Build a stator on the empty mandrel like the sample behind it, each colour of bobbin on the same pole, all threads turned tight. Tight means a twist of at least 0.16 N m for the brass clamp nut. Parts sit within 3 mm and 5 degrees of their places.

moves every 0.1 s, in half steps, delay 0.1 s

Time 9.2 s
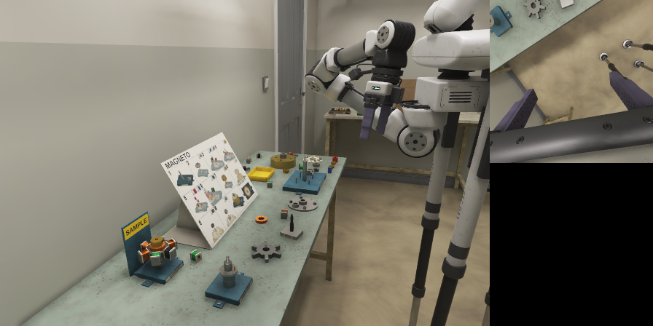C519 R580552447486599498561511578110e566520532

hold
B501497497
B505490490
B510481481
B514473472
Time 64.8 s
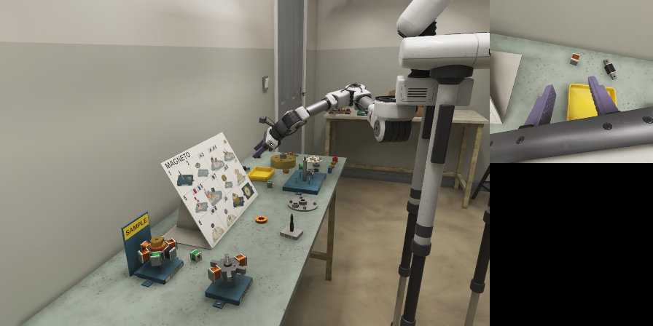C519 R507604599434567533515469594050e626548622

R511512625489514496500
R510512623488512497500e531506501
R511512620487512500500e522510501
R511512620485512500500e521514502
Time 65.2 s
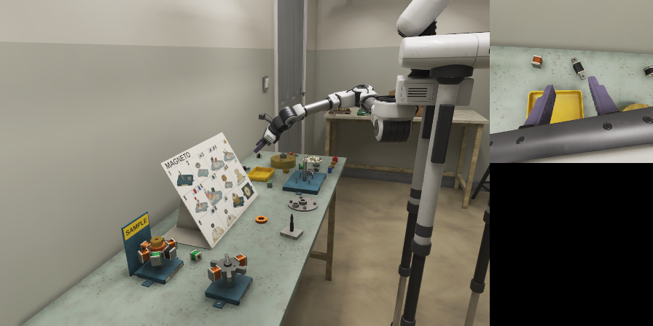C519 R509607625439571534524475594050e634549622

R511516620483512501500e512522503
R509518621484510503500
R509520621484508503500
R509522619486506502500
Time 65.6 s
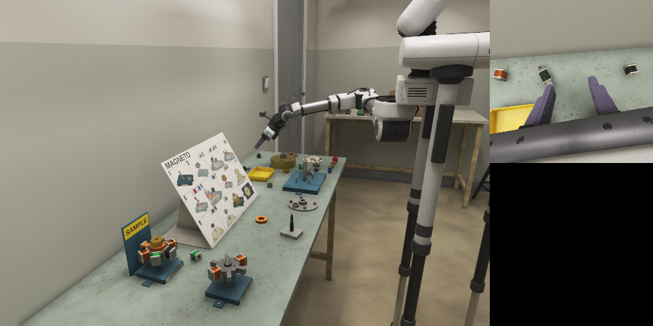C519 R512610651441575530531487594050e636554623

R509524619488506503500
R510532617490504502500
R510538612491502504500
R505548588495500503500
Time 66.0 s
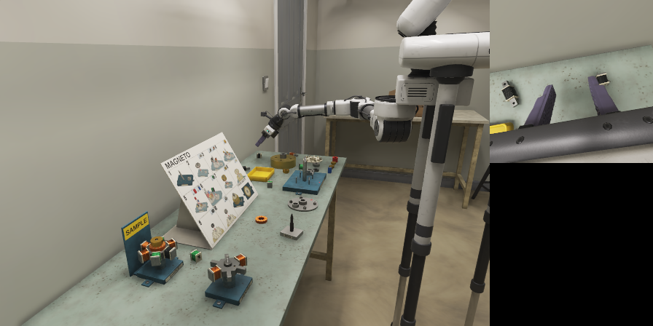C519 R513616676441577525535497594050e631564624

R503554560498500501500
R500542529
R501524511
R500510500
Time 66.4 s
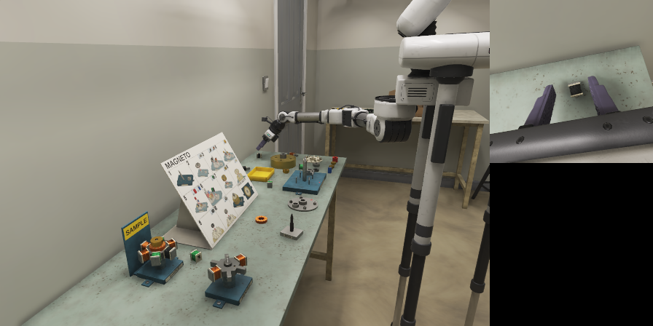C519 R514626690440577522535500594050e623573623

hold
hold
hold
R491508504500496500500
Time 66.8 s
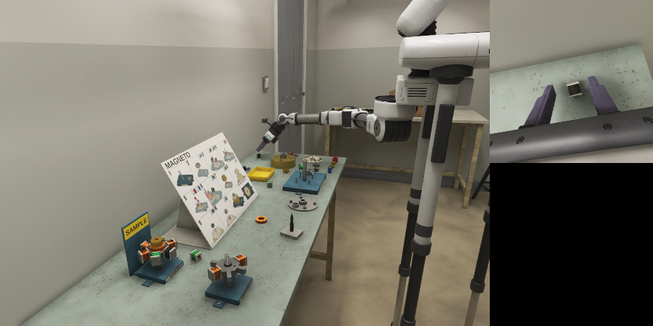C519 R514627690440577523535500594050e623574623

R481516507500494500500
R481522507500494500500
R488524503500494500500
R495526503
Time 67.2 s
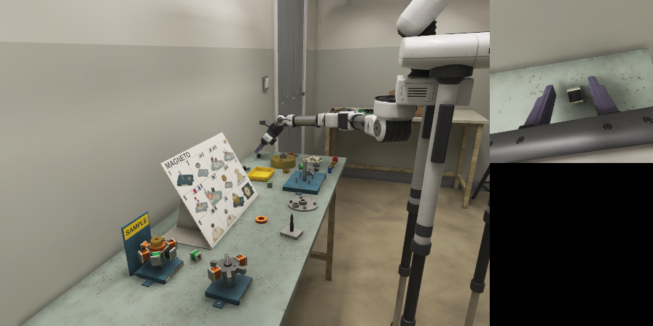C519 R512631691439577520532500595050e619576622

R496526502500498500500
R498522501
R500516500
hold
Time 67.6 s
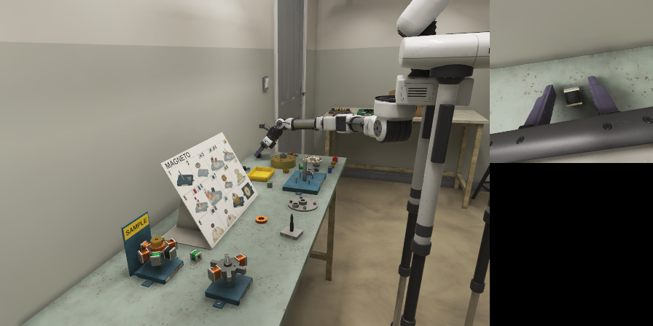C519 R511635691439577519530500595050e616580622

hold
R500500500500500500460
R500500500500500500460
R500500500500500500460
hold
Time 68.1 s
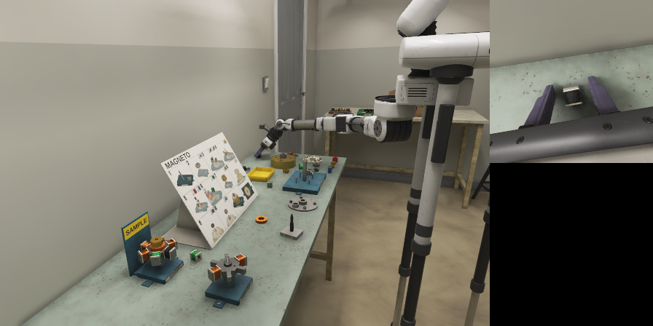C519 R511636691439577519530500595048e616580621

R500500500500500500460
hold
hold
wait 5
R500492500
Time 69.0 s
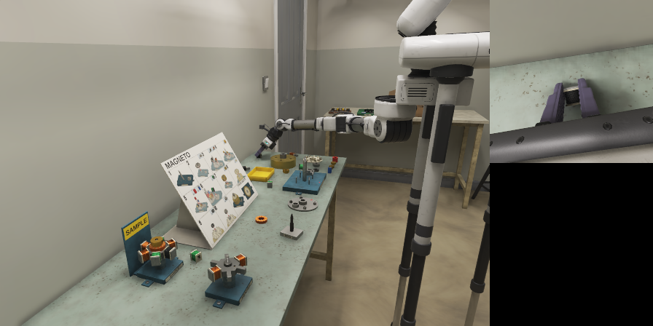C519 R511636691439577519530500595021e616580621

R503482497
R513466481502498499500
R525454460508496498500
R529444434520486495500
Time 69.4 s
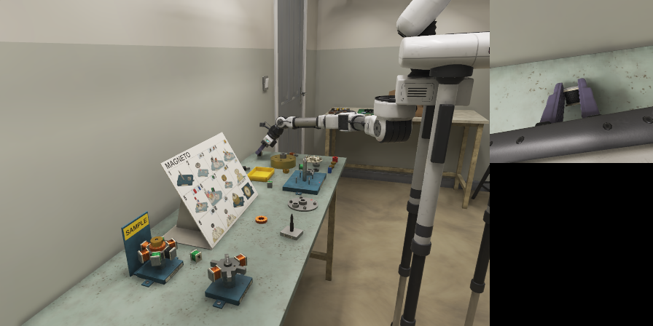C519 R513631689439577520530498596021e619578622

R525442411533472491500
R516448400546460485500
R505452401553450480500
R496454401554448479500
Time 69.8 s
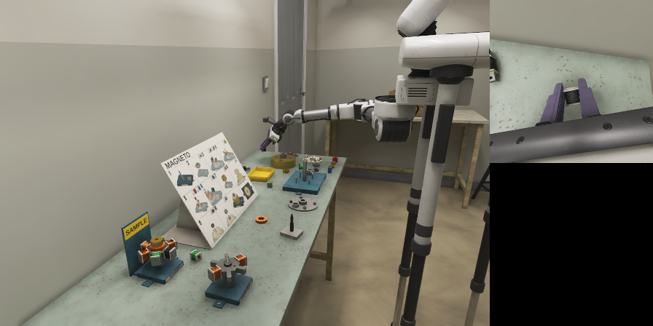C519 R517620671439575528507471595021e637566623

R492456400553448480500
R488460398548446480500
R485460397542444481500
R485464395538442482500
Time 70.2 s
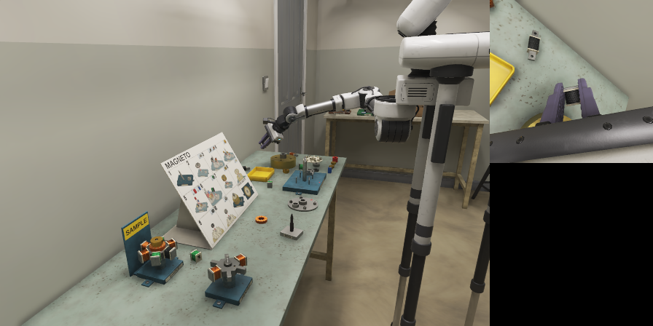C519 R515611649438572532467440573021e641552622

R486466394537442485500
R486468392534442487500
R485470390533442489500e497482495
R485472390530440493500e499496498
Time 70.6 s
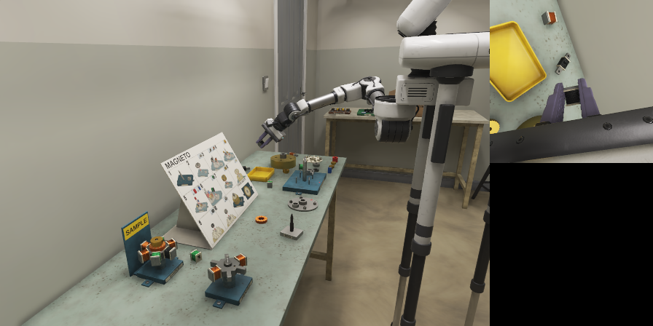C519 R513603627434571524437430535021e640540619

R487476389524438495500e499494498
R487476389523438498500e497508503
R488478389523440503500e494514505
R487480385519446507500e486504502
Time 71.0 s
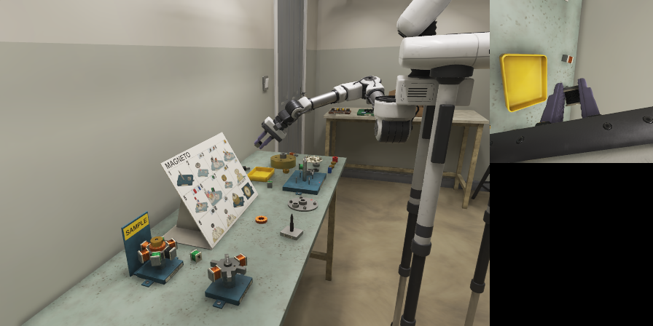C519 R510598603429570507430429490021e640540619

R487482381514458507500
R487484376509474505500
R486486374
R484490375
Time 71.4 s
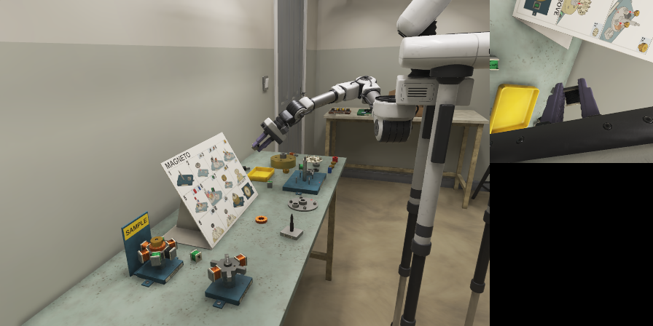C519 R508595578426567494438429466021e634540620

R483492376
R480494375
R478498376
R476504377500498500500
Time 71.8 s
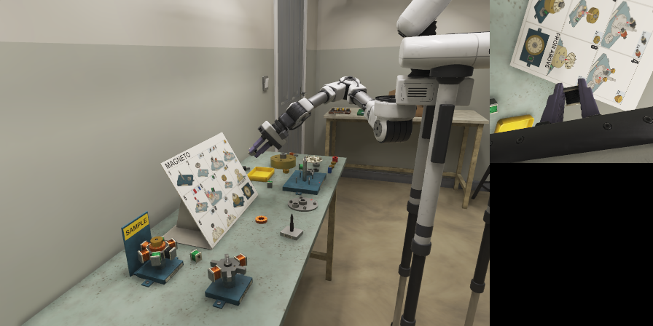C519 R504593551426567494438429467021e615539618

R476508381
R477514396
R479518417
R489518448
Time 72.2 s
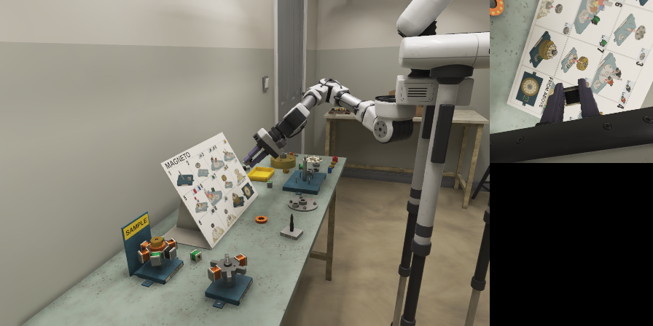C519 R499595527426567494439429466021e591540610

R496514478
R499508494
hold
hold
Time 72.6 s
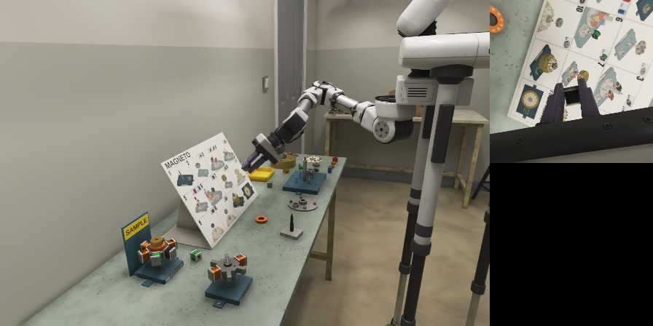C519 R498598522426567494439429466021e583542606

hold
B500501500
B500505500
B500512500
B499518501
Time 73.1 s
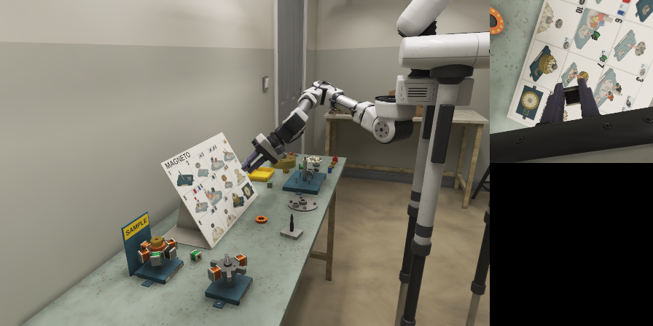C519 R498598521426567493439429466021e583542605

B499524501
B499529501
B499533501
B499537501
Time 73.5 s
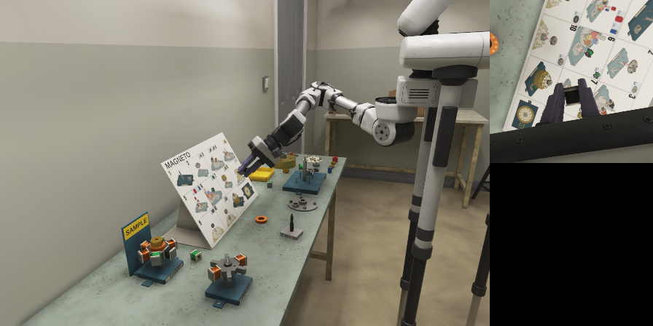C519 R494598511426567493439429466021e579542596

B499540501
B499542501
B498542501
B498542501
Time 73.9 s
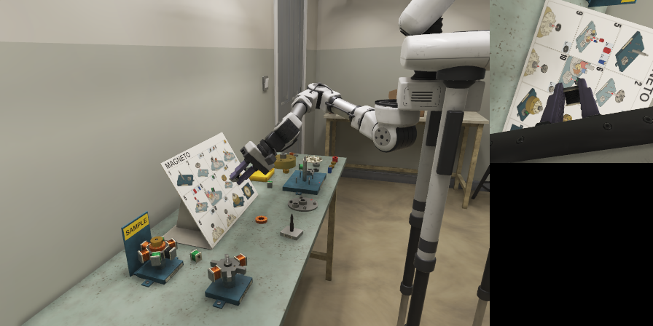C519 R488598494426567493439429466021e573542581

B498542501
B499540501
R500500500 B499537501
B499534501
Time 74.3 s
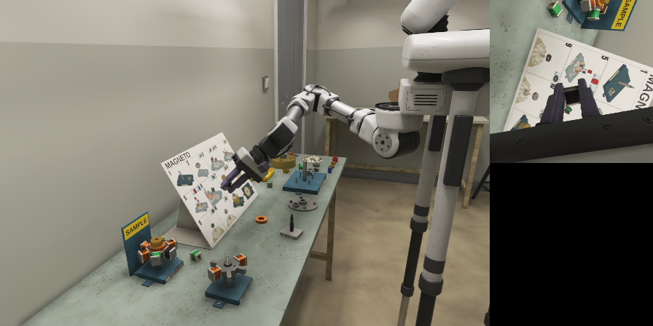C519 R482598477426567493439429466021e567542564

B499530501
B499525501
B499519501
B500513500
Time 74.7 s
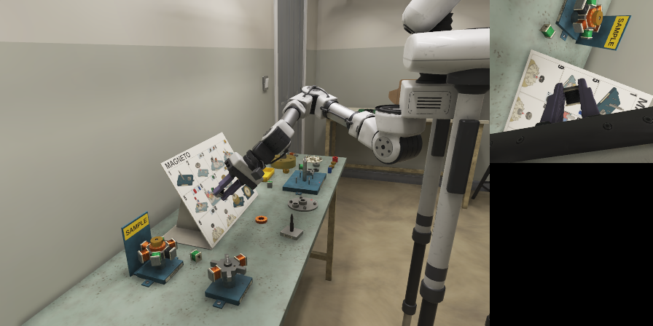C519 R478598465426567493439429465021e562542551

B500507500
hold
hold
hold
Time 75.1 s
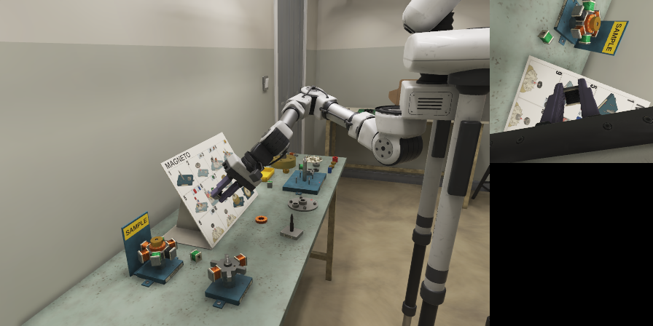C519 R477598463426567493439429465021e560542548

hold
hold
R501492497
R500486491501498497500
R501484469504492485500
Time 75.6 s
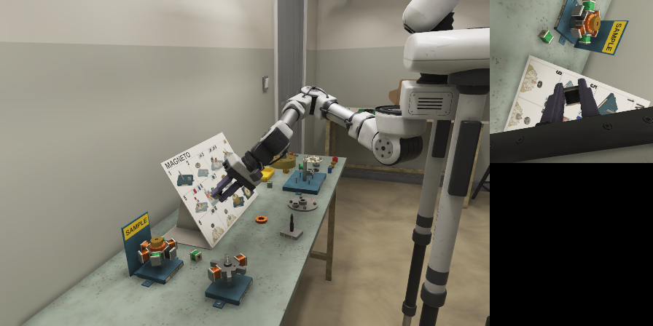C519 R477597463426567493439429465021e560542548

R502486446509486470500e457482462
R506494436511476456500e443502455
R510504434510468443500e434510446
R513508431508464439500e430512437
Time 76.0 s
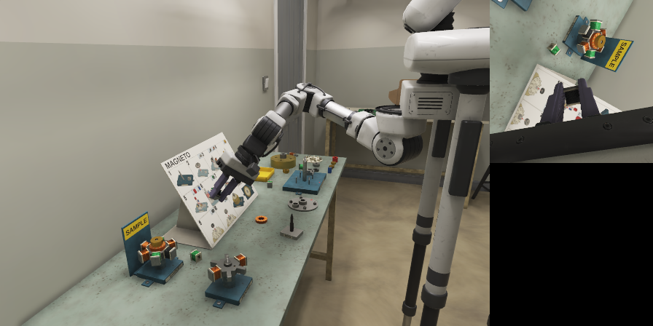C519 R477595454441580490430444455021e553539541

R516506427505460438500
R516508427499458439500
R517508429495458439500
R516512432491460441500
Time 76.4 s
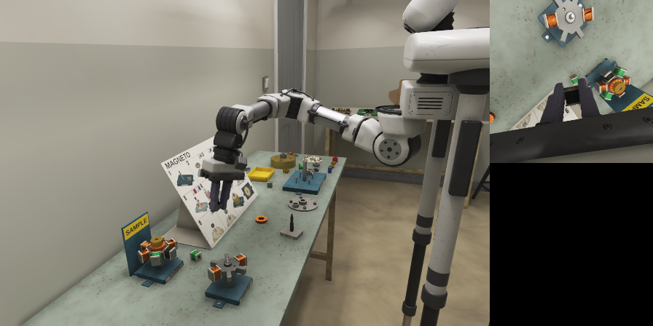C519 R480597439486598483429478433021e538543526

R516512432487460442500e442546405
R513516435482460445500e450552402
R511520440478462446500
R509534452480470454500
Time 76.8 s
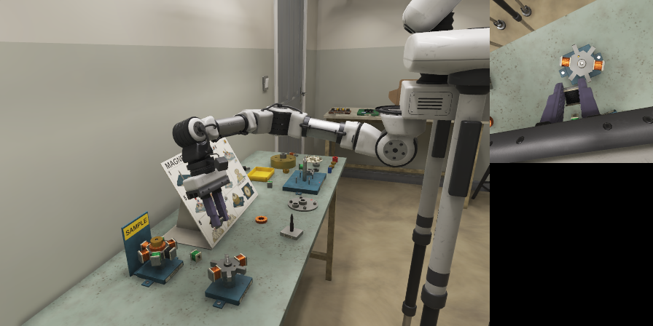C519 R484599425533592478447498415021e525553506

R508546464485480467500
R504540481492490482500
R499524494
R497510499
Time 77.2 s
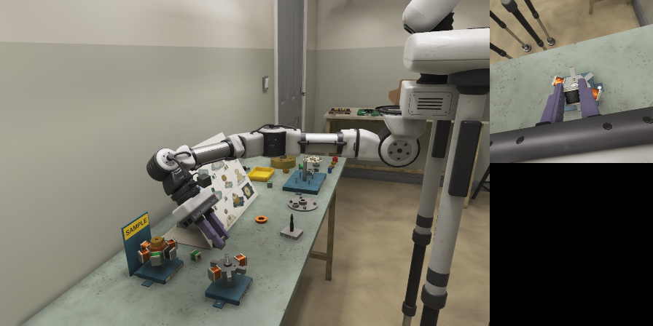C519 R486607417559577476462500408021e520566491

hold
hold
hold
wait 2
R501500502
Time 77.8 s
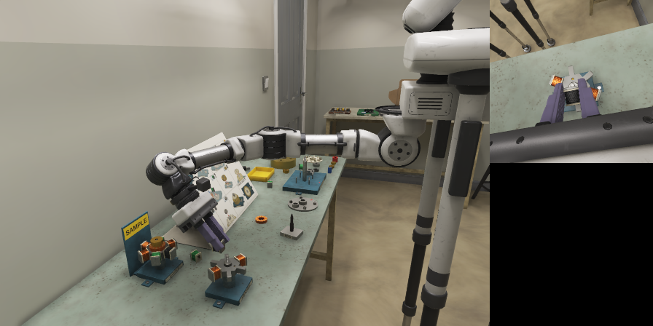C519 R486609416559577476462500408021e520566490

hold
hold
R500498500
hold
hold
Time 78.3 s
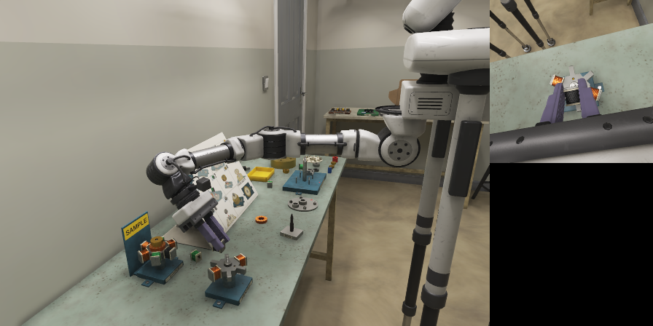C519 R486609417559577476462500408021e520566491

R518500492
R539502485
R556506477
R561510475
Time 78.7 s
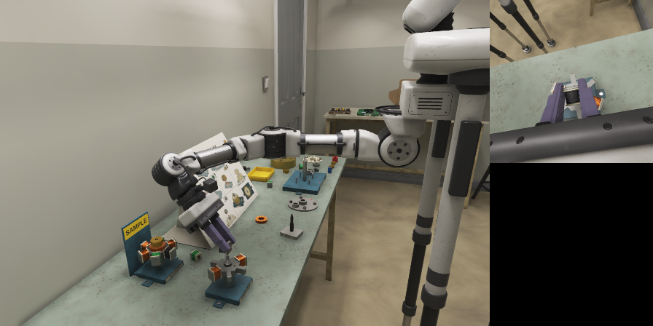C519 R491609415559577476462500408021e520567493

R559516476
R552522479500500500500
R540530482
R529536487
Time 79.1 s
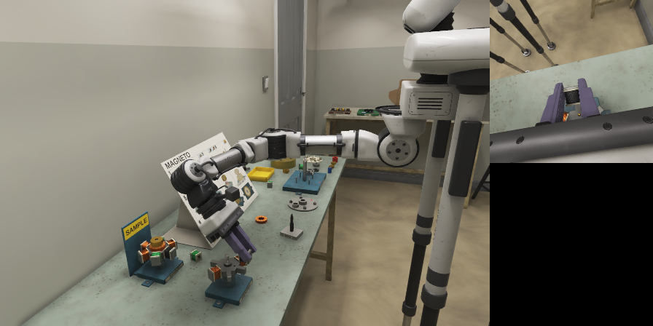C519 R503613410559577476462500408021e521569498

R516536493
R509532496e500508500
R504526498
R500520500
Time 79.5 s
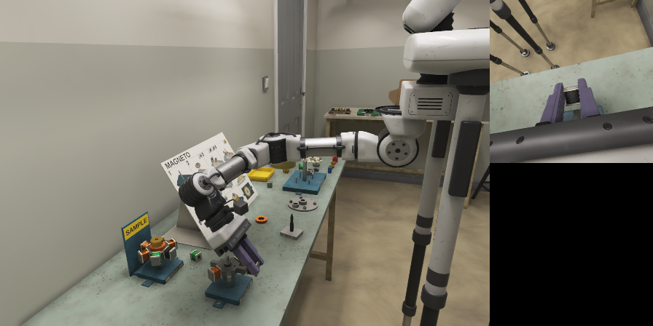C519 R506620408559577476462500408021e522573499

R498512501
hold
R500500500
hold
hold
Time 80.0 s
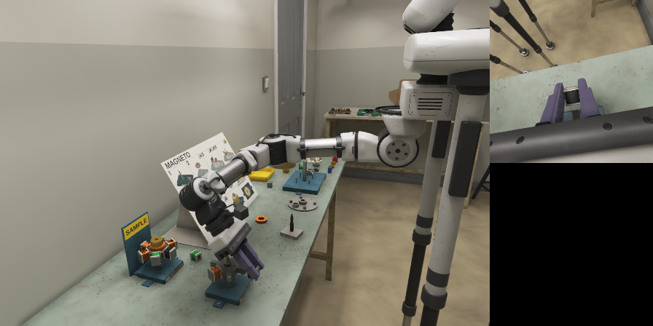C519 R506622408559577476462500408021e522574499

R498500501
R496500502
R495498502
R493498503
R493500503
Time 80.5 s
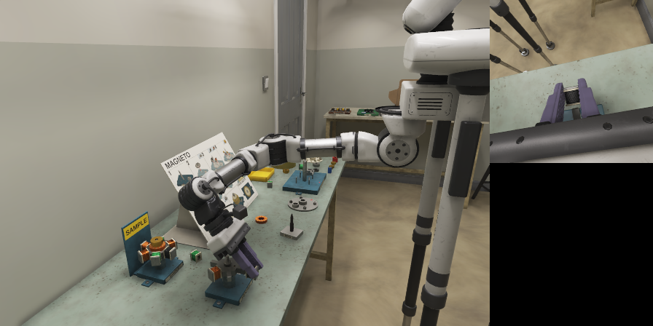C519 R505622409559577476462500408021e522574499

R493500503
R493500503
R491500504
R489498505
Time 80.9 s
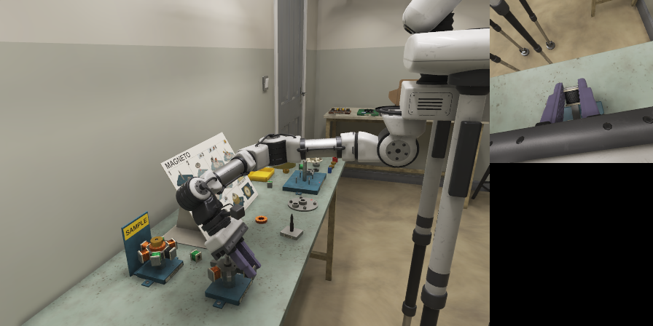C519 R504623409559577476462500408021e522574498

R491498504
R491498504
R491498504
R491498504
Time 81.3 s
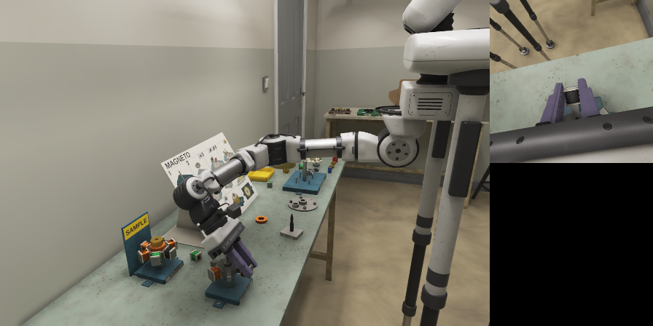C519 R502622410559577476462500408021e522574498

R491498504
R489498505
R491498504
R495498502
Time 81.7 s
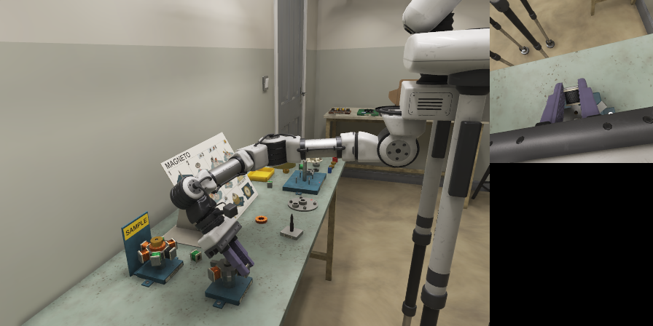C519 R500622411559577476462500408021e521574497

hold
hold
R498500501501500502510
R498500501501500502507
hold
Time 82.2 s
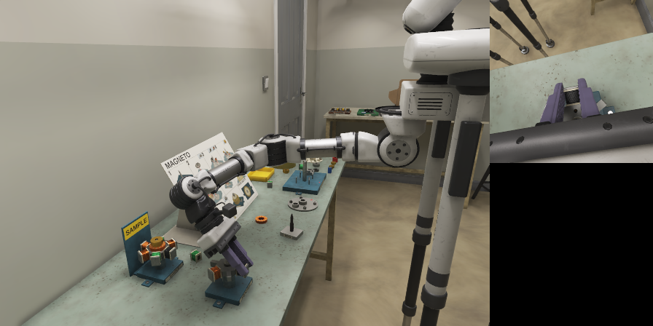C519 R500623411559577476462500408021e521574497

hold
hold
hold
hold
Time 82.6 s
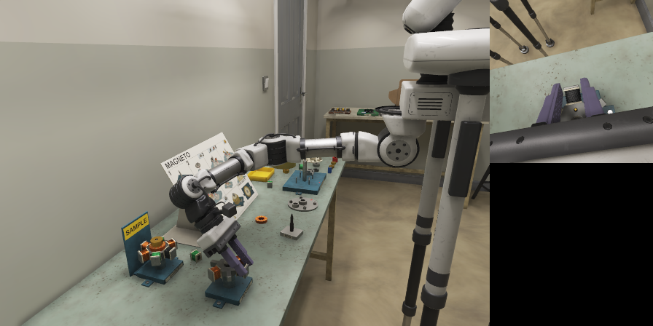C519 R499622411559577476462500408028e521573497

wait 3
R500492500
R500480500
R500456500
R499436507501500502522
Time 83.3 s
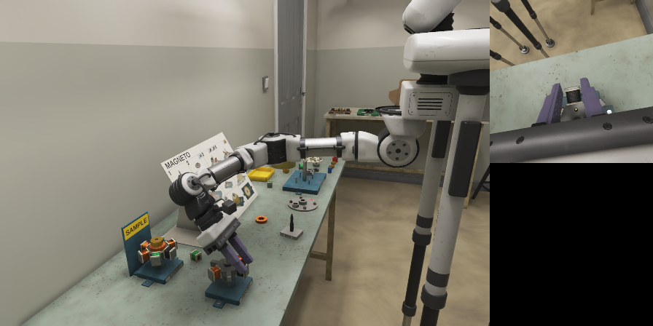C519 R499619411559577476462500408028e521572497

R490428537507506510500
R483438571512516521500
R480460588516526532500
R481480590523536538500
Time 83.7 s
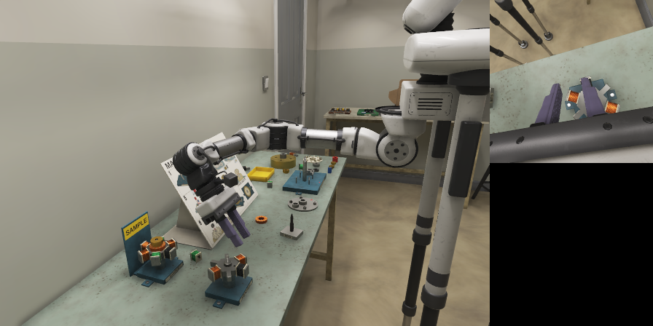C519 R497606421548584476455501411038e523563505

R483492584526548543500
R484498582524556544500
R486500576520562544500e568424575
R487500574515566544500e569426561
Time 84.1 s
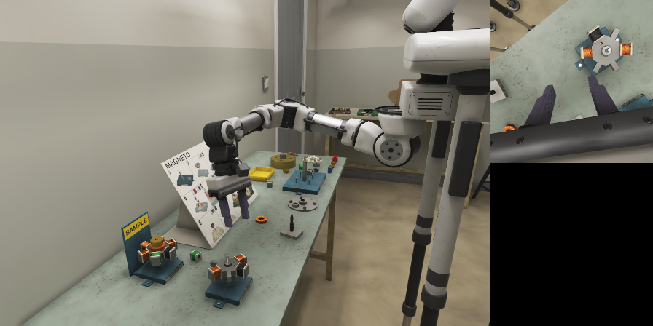C519 R493604439511598482426496433050e535549524

R489500573509570544500e574434559
R491500574502570543500e569474561
R493498578495570544500e568498564
R493498582489570544500e570502559
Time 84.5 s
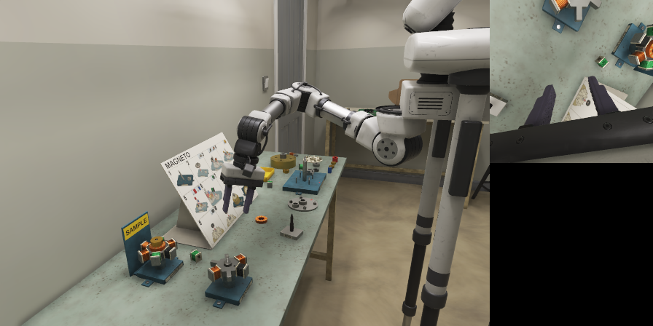C519 R491604454473596490408471475050e550537537

R497500587483572540500
R502502589479572536500
R507502593475572527500
R510504596471572519500
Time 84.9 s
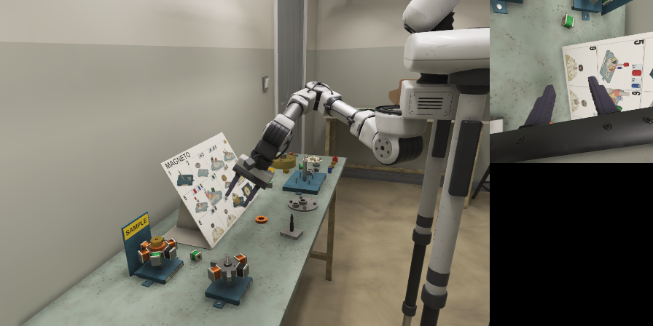C519 R490604473445583501420447527050e565538549

R513508597471572513500
R518510595470572511500
R520510594470572511500
R522510593470572511500e562524525
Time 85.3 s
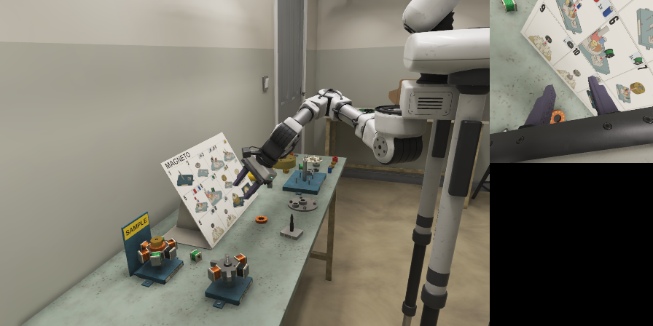C519 R493606493440579513452452573050e579546558

R524510592471572513500e559522520
R526512593472572515500e558532518
R529514594474572511500
R533516593477572508500
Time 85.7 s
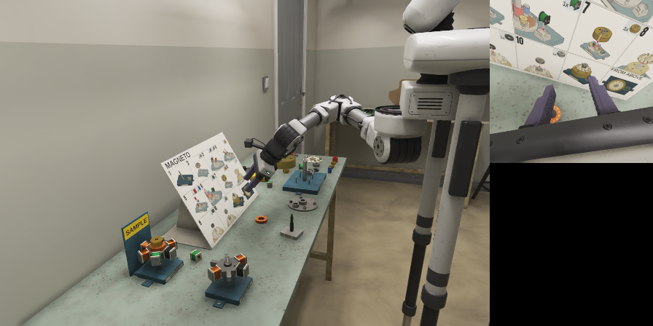C519 R498608513443578527501468595050e592552563

R535516589484572503500
R537516589489574500500
R538516586493576503500
R539516583497576508500
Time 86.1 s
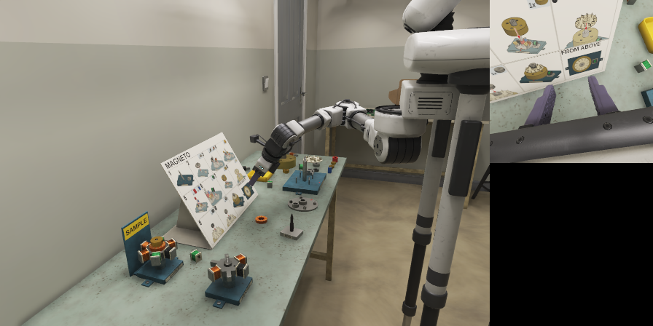C519 R506612532460581544551480584050e599558565

R538516581502576514500
R539516583508574518500e505498502
R543518586512570523500e508464499
R544518590517564523500e504450494
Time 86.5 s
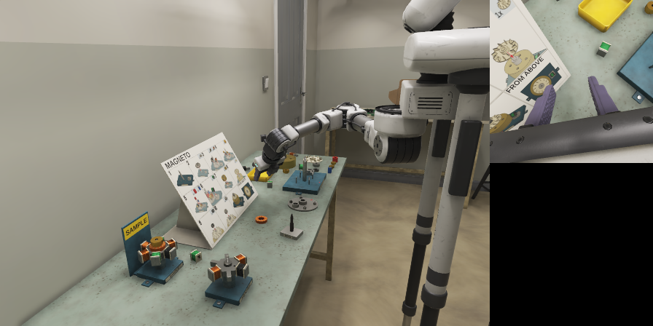C519 R514615550480576561589487545050e600561565

R544526594519552522500e514464496
R540534596517540519500e522496501
R526538587512524512500e521514504
R510542568507512506500
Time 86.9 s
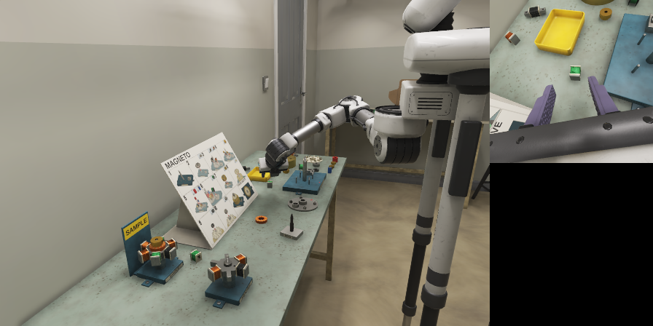C519 R523621570493566575599499510050e604554565

R500534535503504501500
R499522512
R497510499
R499504498
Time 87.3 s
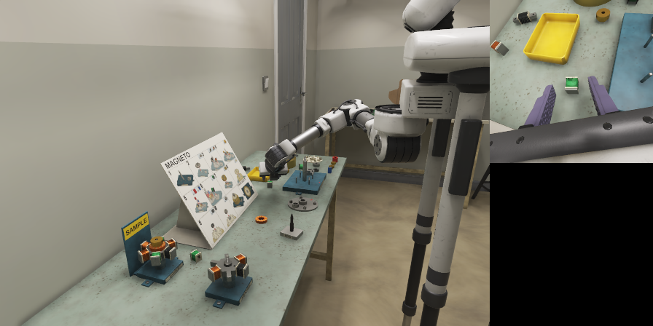C519 R523627577495564576600500507050e605558566

hold
hold
R499508512
R497516523
R497524523500502500500
